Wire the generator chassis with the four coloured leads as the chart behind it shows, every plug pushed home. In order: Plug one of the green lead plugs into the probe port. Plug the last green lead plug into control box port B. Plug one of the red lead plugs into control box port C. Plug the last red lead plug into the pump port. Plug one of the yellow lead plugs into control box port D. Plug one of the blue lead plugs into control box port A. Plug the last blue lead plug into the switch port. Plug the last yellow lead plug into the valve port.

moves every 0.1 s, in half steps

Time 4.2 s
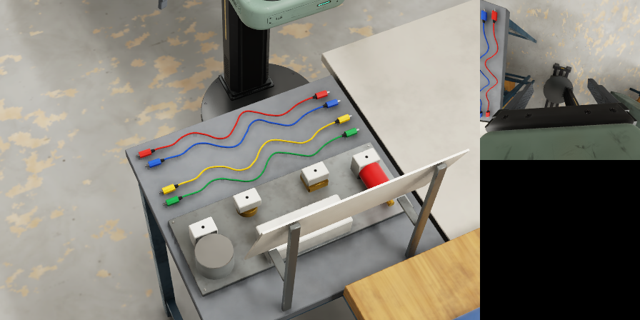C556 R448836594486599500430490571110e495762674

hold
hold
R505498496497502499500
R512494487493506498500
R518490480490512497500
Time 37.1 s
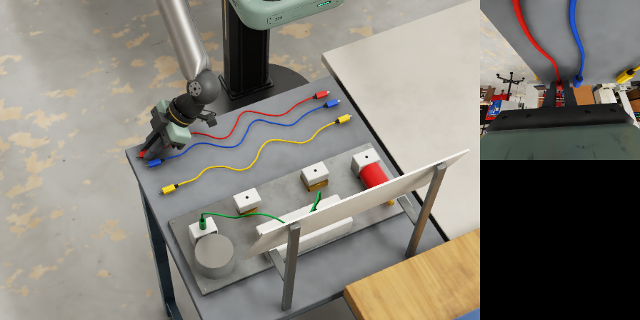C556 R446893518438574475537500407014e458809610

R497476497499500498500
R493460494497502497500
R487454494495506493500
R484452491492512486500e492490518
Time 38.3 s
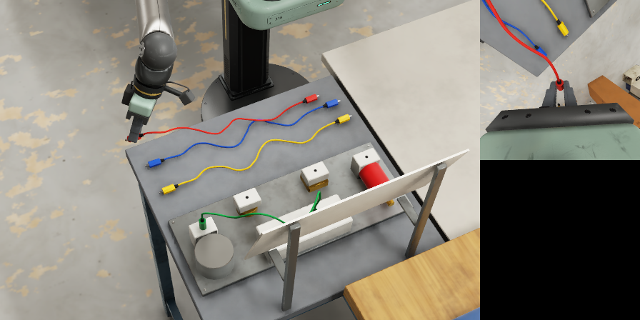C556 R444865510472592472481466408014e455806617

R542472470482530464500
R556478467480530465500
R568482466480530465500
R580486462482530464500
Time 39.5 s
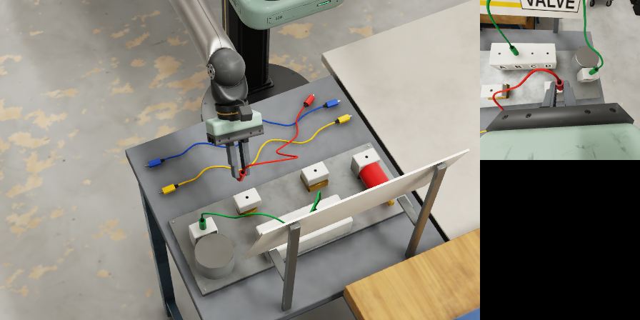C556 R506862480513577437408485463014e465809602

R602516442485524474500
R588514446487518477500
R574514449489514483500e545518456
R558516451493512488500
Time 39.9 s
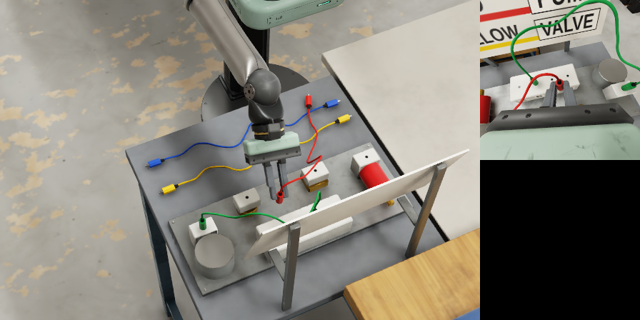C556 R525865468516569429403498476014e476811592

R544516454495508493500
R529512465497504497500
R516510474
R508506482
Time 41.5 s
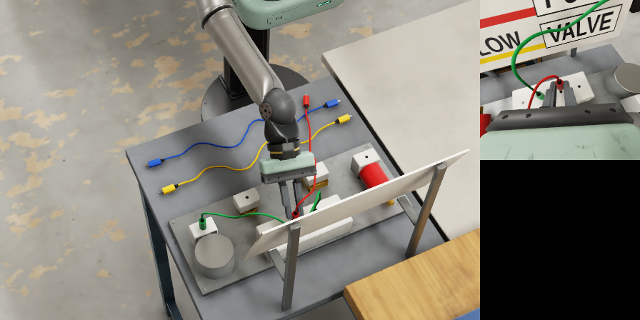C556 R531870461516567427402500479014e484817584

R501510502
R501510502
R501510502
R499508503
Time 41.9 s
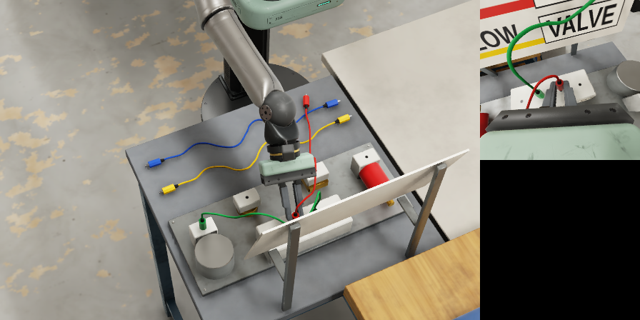C556 R532872461516567427402500479014e483817584

R500510500
R500510500
R500512500
R500512500
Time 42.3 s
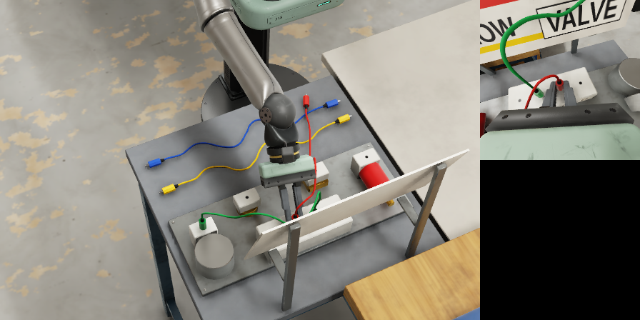C556 R532875461516567427402500479014e483818584

R500512500
R500512500
R500514500
R500518500
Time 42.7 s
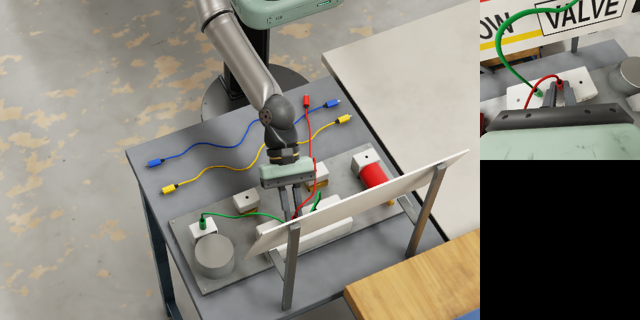C556 R532876461516566427402500479014e483818583

R500520500
R500524500
R500526500
R500526500
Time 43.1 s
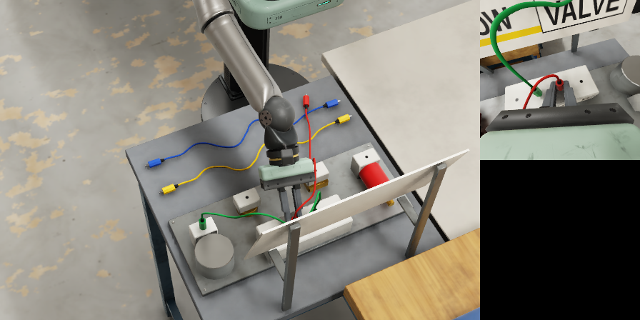C556 R532877461516565426402500479014e483818583

R500530500
R499502498503500501500
hold
hold
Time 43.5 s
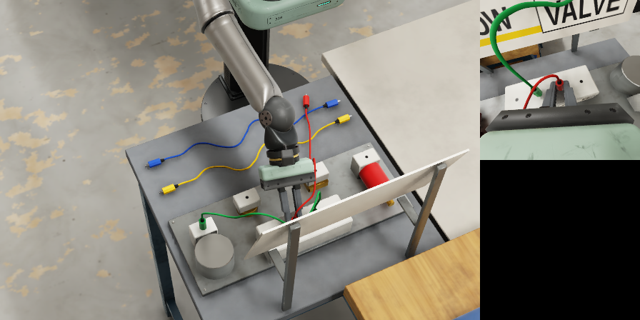C556 R532877461516566427402500479014e483818583

hold
hold
hold
R500500500502500499500
R500498500
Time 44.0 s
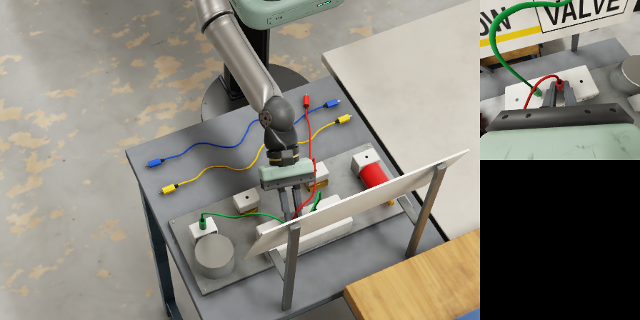C556 R532877461516567427402501479014e483818583

hold
hold
R500498500501500502514
R500498500500500500512
R500498500500500500500
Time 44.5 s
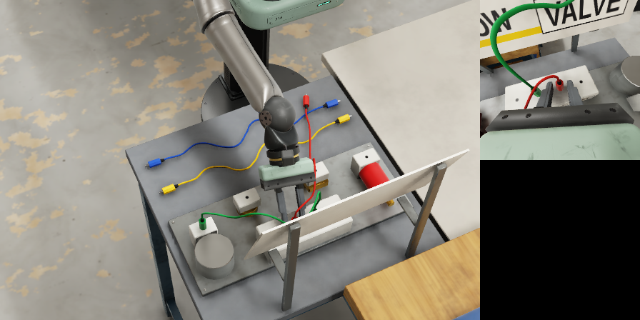C556 R532877461516567427402500479027e483818583

hold
R500492506
R498478516
R496460527502500499500
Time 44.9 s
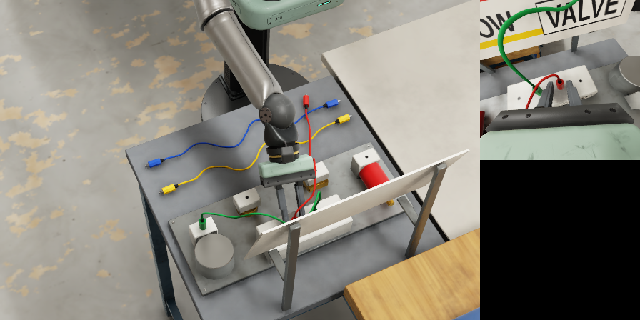C556 R531874463516567427402500479026e483816585

R495448536506502500500
R494444545513504501500
R497444553524504501500
R502450564535506501500
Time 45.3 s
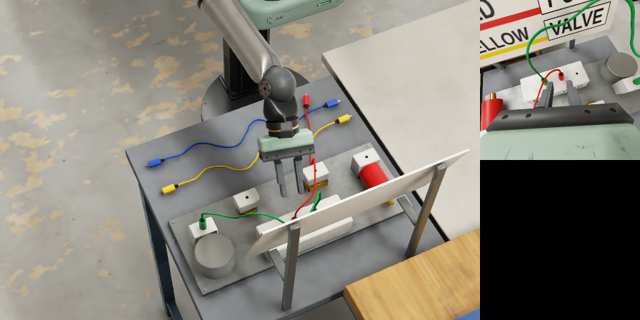C556 R530862473514574434402502482026e481807591

R507456577544506502500
R512464590548508502500
R516476601548508502500
R519486613548508502500
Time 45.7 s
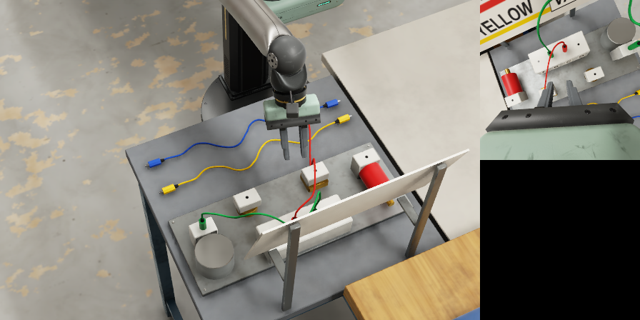C556 R533854492510592462401506488026e484799594

R519498624550508502500e503480514
R521510629550508502500e498486512
R523520633550508502500e496488512
R524530630548508502500e497494508
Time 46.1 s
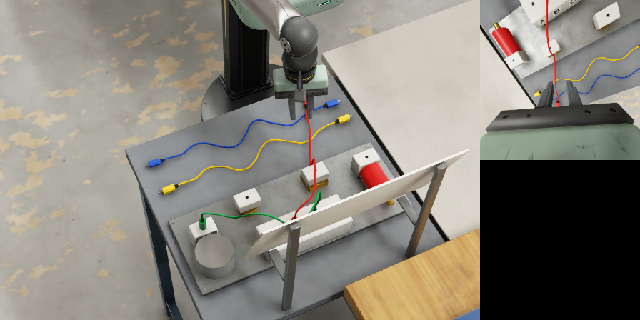C556 R537856520507600496400507497026e483795598

R523540624548510502500
R522548614550510502500
R519554602550508502500
R515558582550508502500
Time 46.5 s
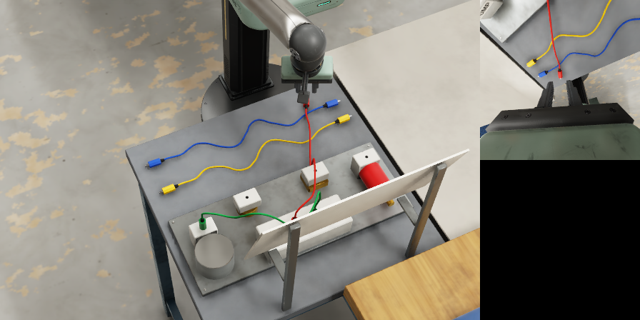C556 R542866545506595531400505506026e482797597

R512560562548508502500
R508558542541506501500
R508552525530504501500
R503540512520504501500e500542474
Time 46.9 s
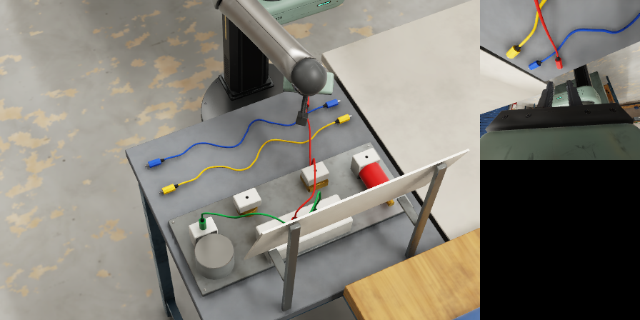C556 R544878556507581558401501511026e484807589

R500526504e497526486
R501514502
R502506499500500500500
hold
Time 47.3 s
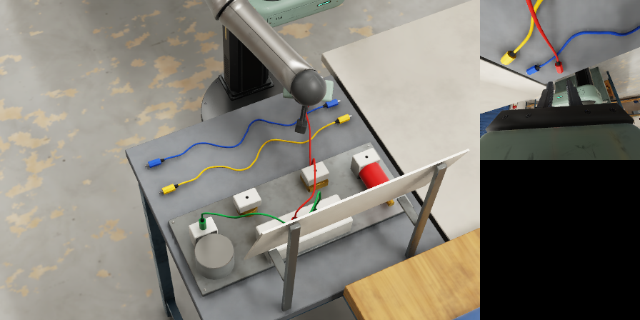C556 R544882556508579561401500513026e483811587

R500500500
hold
R500500500
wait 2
R500516504500494500500
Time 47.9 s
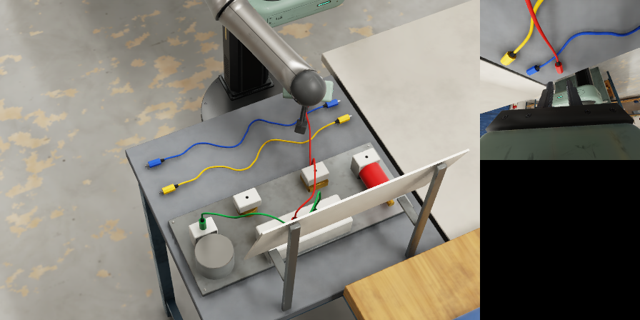C556 R544882556508579561401500513026e483811587

R499534509500486500500
R501540508500488500500
R500540504500492500500
R498534501
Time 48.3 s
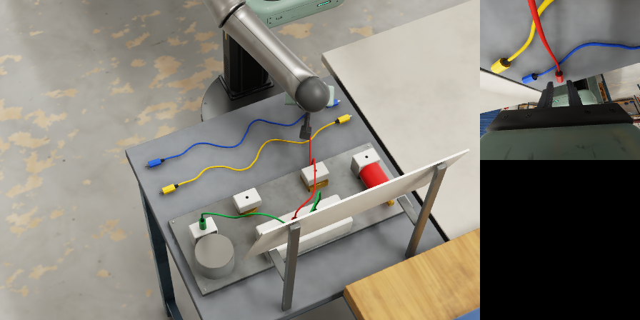C556 R544890558503579562400500504026e484815584

R500526500
R500516500
hold
R500502500500500500474
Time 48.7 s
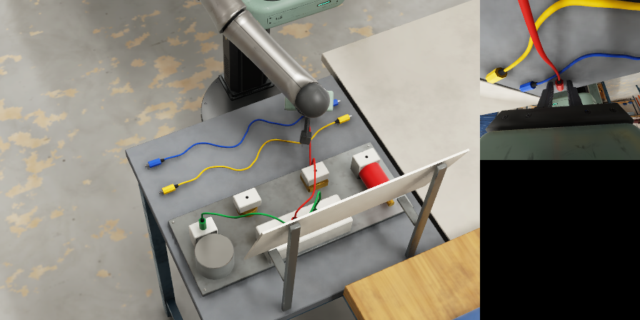C556 R544894558502579562400500504026e484817583

hold
hold
hold
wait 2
R500488500
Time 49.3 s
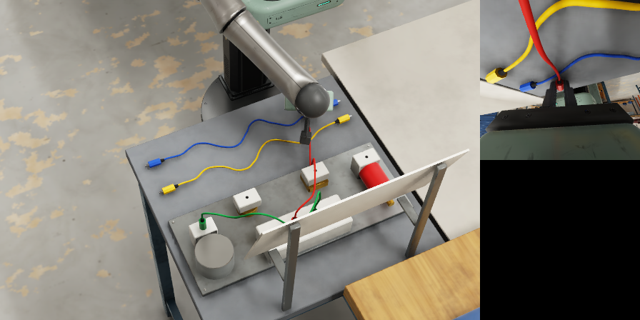C556 R544894558502579562400500504014e484817583

R501474497498500501500
R504460494491498499500e496476512
R509452486481496497500
R516448474465494494500
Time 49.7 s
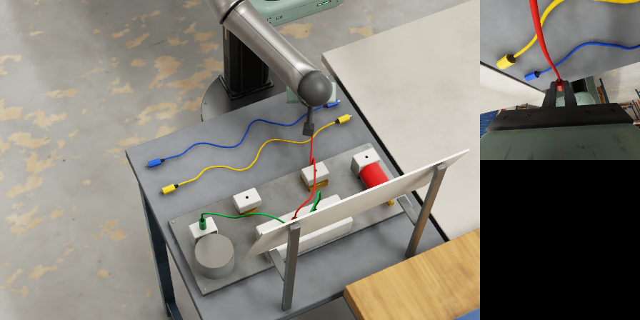C556 R545886556502583556400501502014e484811586

R524448463452492493500
R534448450444492494500
R541452436441490493500
R548456425441490491500e510462526
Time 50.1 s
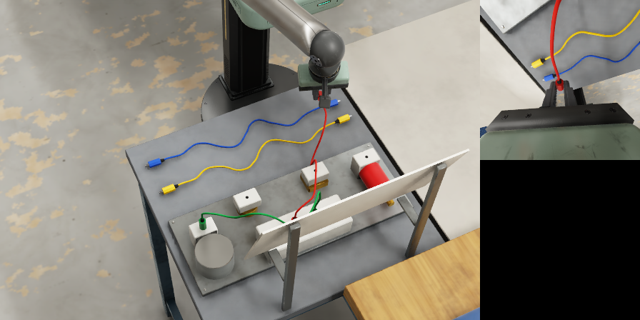C556 R552875545504598519400505494014e485797595

R549460418441490491500
R552466413441490491500
R553474410441490491500
R549484412441490491500
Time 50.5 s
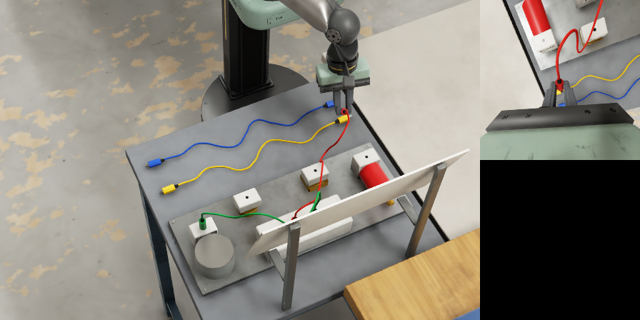C556 R563867526511596475402506483014e489791598

R544490416439490492500e521482505
R537496425439490492500e524480506
R531502436441490491500e538472509
R522508453452492493500e539476506
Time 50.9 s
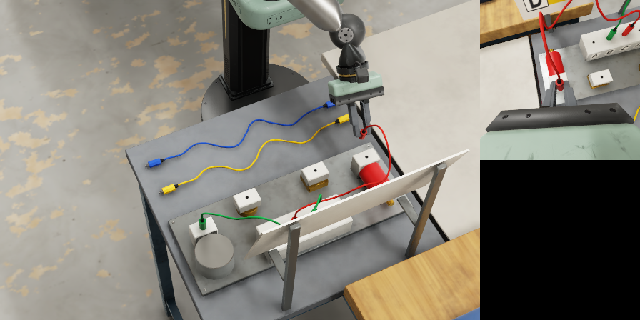C556 R572866509519575436404502473014e496786599

R515510468465494494500e519500493
R507510480481496495500e499514487
R502508488490498497500
hold
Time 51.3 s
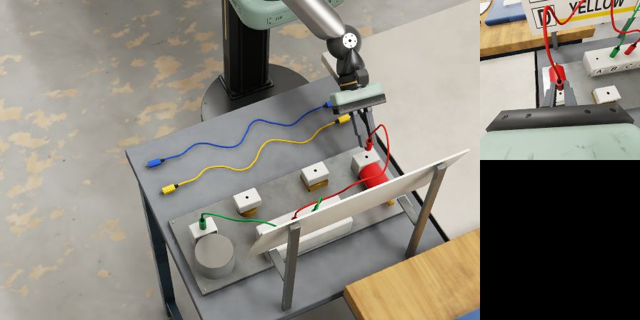C556 R574867504524562425405500470014e498787597

R501502497
hold
hold
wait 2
R501504502
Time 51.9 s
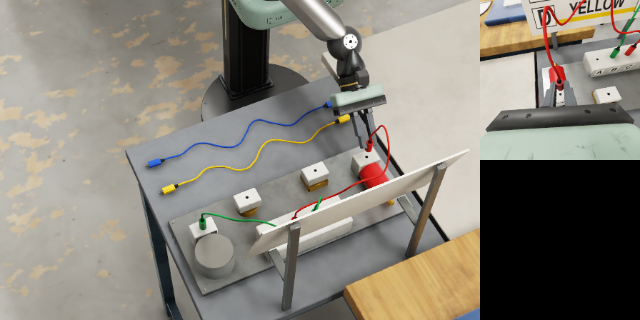C556 R574868504524562425405500470014e498788597

R501508504
R501510504
R501510502
R501510502
